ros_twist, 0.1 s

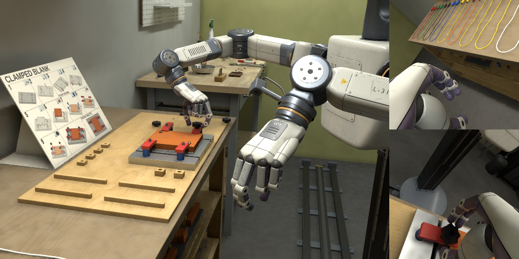R 454 -323 88, -2 3 -100, -80 60 4, 39, tips 15 19 124, 24 74 125, 6 74 125, -10 40 66, -21 39 59. L 505 413 166, 4 0 -100, -85 -53 -4, 32, tips 15 -23 124, 23 -70 126, 6 -70 125, -10 -40 66, -22 -39 59. Base. Camera 752 1081 494, -20 -94 -29, -98 20 3

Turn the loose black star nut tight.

right_twist: {linear: {x: 0.001, y: 0.006, z: -0.001}, angular: {x: 0.02, y: -0.01, z: 2.03}}
right_gripper: {position: 0.039}
right_thumb: {thumb_x: 0.000, thumb_y: 0.000, thumb_z: 0.000}
right_index: {index_x: 0.000, index_y: 0.000, index_z: 0.000}
right_middle: {middle_x: 0.000, middle_y: 0.000, middle_z: 0.000}
right_ring: {ring_x: 0.000, ring_y: 0.000, ring_z: 0.000}
right_little: {little_x: 0.000, little_y: 0.000, little_z: 0.000}
left_twist: {linear: {x: 0.000, y: 0.000, z: 0.000}, angular: {x: 0.00, y: 0.00, z: 0.00}}
left_gripper: {position: 0.032}
left_thumb: {thumb_x: 0.000, thumb_y: 0.000, thumb_z: 0.000}
left_index: {index_x: 0.000, index_y: 0.000, index_z: 0.000}
left_middle: {middle_x: 0.000, middle_y: 0.000, middle_z: 0.000}
left_ring: {ring_x: 0.000, ring_y: 0.000, ring_z: 0.000}
left_little: {little_x: 0.000, little_y: 0.000, little_z: 0.000}
cmd_vel: {linear: {x: 0.000, y: 0.000}, angular: {z: 0.00}}
